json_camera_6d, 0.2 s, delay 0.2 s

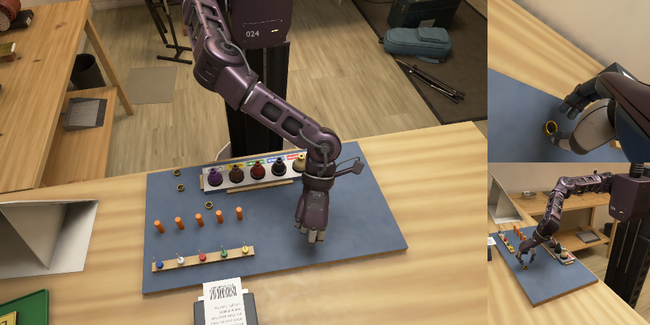R 158 150 690, 5 61 79, -21 78 -59, 23, tips 13 21 105, 20 57 105, 5 58 105, -8 33 56, -18 33 50. Base. Camera 719, -6 -59 -81
{"arm": {"position": [0.158, 0.150, 0.690], "rotation": [0.977, 0.132, -0.166, -0.205, 0.782, -0.588], "gripper": 0.023, "thumb": [0.013, 0.021, 0.105], "index": [0.020, 0.057, 0.105], "middle": [0.005, 0.058, 0.105], "ring": [-0.008, 0.033, 0.056], "little": [-0.018, 0.033, 0.050]}, "base": [0.000, 0.000, 0.000]}

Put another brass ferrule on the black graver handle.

{"arm": {"position": [0.158, 0.168, 0.709], "rotation": [0.977, 0.132, -0.166, -0.205, 0.782, -0.588], "gripper": 0.024, "thumb": [0.013, 0.021, 0.105], "index": [0.020, 0.057, 0.106], "middle": [0.005, 0.058, 0.105], "ring": [-0.008, 0.033, 0.056], "little": [-0.018, 0.033, 0.050]}, "base": [0.000, 0.000, 0.000]}
